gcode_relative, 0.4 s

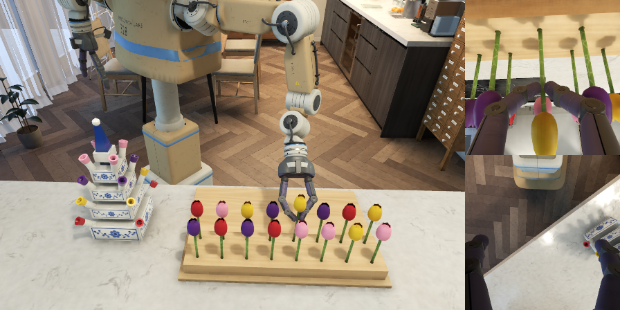R 282 37 340, 0 0 -100, 0 100 0, 126, tips 0 -74 146, 0 74 147. L 163 751 140, 55 49 -67, -66 75 1, 1, tips 0 10 147, 0 -8 147. Base. Camera 678 1019 714, -59 -57 -57, -69 73 0

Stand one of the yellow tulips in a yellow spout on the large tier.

T1 G91 G1 X-0.3 Y-0.4 Z0.1
T2 G91 G1 X-17.8 Y-40.9 Z18.6 A-3.2 B-0.9 C-4.3 S0.0
